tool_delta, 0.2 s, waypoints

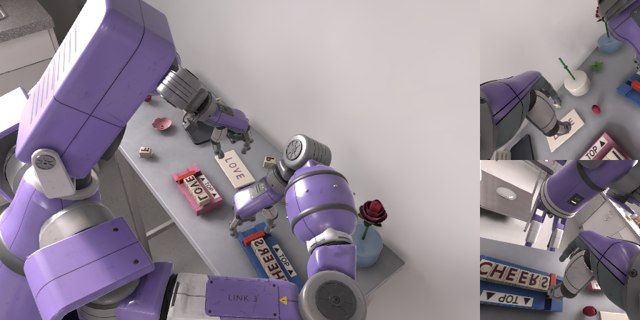R 34 761 529, 1 100 0, -98 1 -18, 37, tips 15 11 124, 15 82 126, 6 44 65, -10 42 58. L -9 705 714, 1 100 0, -96 1 -28, 25, tips 15 -19 124, 15 -75 126, 6 -44 74, -10 -40 66. Base. Camera 1718, 1 72 70, 100 -1 0

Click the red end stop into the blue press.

R519513474498500535510t500493500i500508500m500499507r500498506 L500500501t500500500i500500500m500500500r500499500
